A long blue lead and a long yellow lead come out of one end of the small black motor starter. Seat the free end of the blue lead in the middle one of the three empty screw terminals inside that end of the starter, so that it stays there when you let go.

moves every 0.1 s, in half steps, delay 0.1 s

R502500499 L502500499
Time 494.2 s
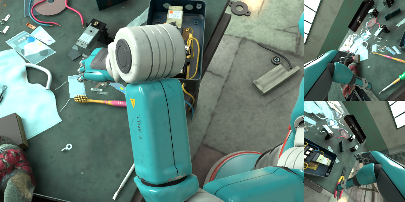C565 R520610380500600500414500550063t510492581i514569582m503570583r492570580l481569568e579602386 L479610309500600500587500450063t510508581i514431582m503430583r492430580l481431568e505604256

R503494497 L503494497
R503480497e490492500 L504480499e489498515
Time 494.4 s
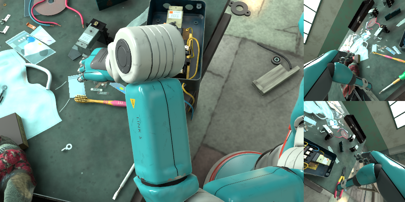C565 R520609380500600500414500550063t510492581i514569582m503570583r492570580l481569568e579602386 L479609308500600500587500450063t510508581i514431582m503430583r492430580l481431568e505604256

R504462499e487478500 L504462499e485490523
R504450499e486468499 L504450499e488480526
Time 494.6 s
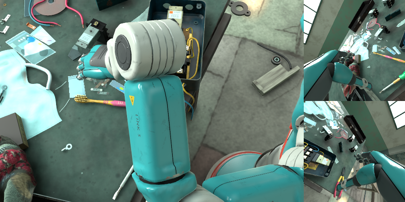C565 R520605380500600500414500550063t510492581i514569582m503570583r492570580l481569568e578599386 L479605308500600500587500450063t510508581i514431582m503430583r492430580l481431568e504603258

R504444499e485462494 L503444497e490472526
R502448499e488462495 L502448499e495470522
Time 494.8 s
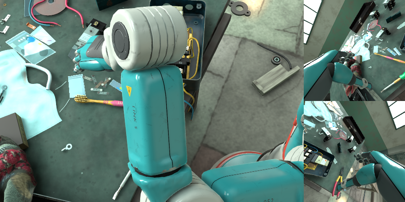C565 R520599380500600500414500550063t510492581i514569582m503570583r492570580l481569568e577595386 L479599308500600500587500450063t510508581i514431582m503430583r492430580l481431568e503600261

R502458499e492466496 L502458499e496472517
R502464499e493468498 L502462499e496476517
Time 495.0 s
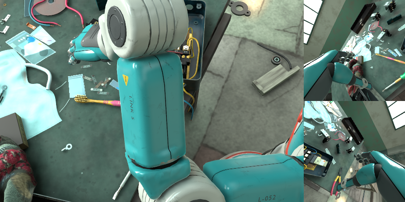C565 R520595380500600500414500550063t510492581i514569582m503570583r492570580l481569568e576591386 L479595308500600500587500450063t510508581i514431582m503430583r492430580l481431568e503596262

R502470499e496472501 L503470500e494482515
Re496484501 L503486500e493496514
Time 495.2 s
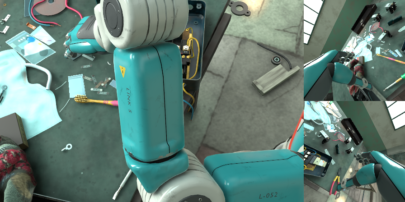C565 R520591380500600500414500550063t510492581i514569582m503570583r492570580l481569568e576588386 L479591308500600500587500450063t510508581i514431582m503430583r492430580l481431568e502594264

hold
L502500499
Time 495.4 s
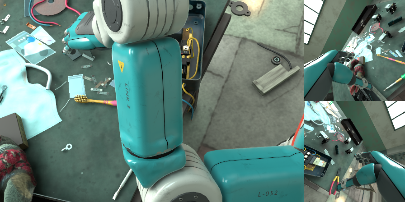C565 R520591380500600500414500550063t510492581i514569582m503570583r492570580l481569568e576587386 L479591309500600500587500450063t510508581i514431582m503430583r492430580l481431568e502594264

hold
hold
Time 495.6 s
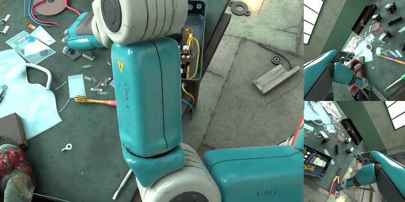C565 R520591380500600500414500550063t510492581i514569582m503570583r492570580l481569568e576587386 L479591309500600500587500450063t510508581i514431582m503430583r492430580l481431568e502595264

hold
Lr500501500
Li501500500r500512501l500504502
Lm501500500r500532493l502522504
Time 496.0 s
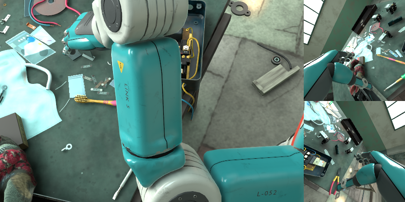C565 R520591380500600500414500550063t510492581i514569582m503570583r492570580l481569568e576587386 L479591309500600500587500450063t510508581i514431582m503430583r492433581l481432568e502594264

Li502500500r501541474l504539493
Lm501500500r502530466l505538474
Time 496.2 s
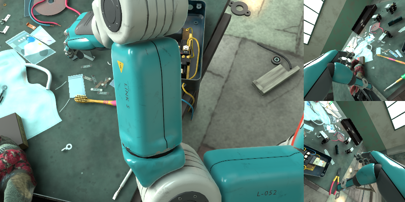C565 R520591380500600500414500550063t510492581i514569582m503570583r492570580l481569568e576587386 L479591309500600500587500450063t510508581i515431582m503430583r492461573l482454571e502594264

Lm501500500l504521469
Lr501502486
